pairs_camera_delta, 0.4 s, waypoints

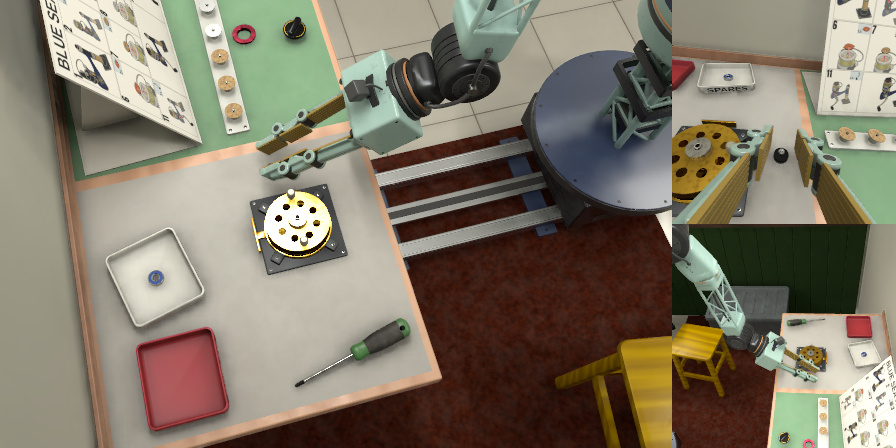R -98 -109 1129, -82 34 46, -17 -91 38, 36. Camera 1050, 3 -39 -92

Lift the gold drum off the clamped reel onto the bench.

position x=+15 y=+12 z=-51 rotation rx=+0.0 ry=+0.6 rz=+0.3
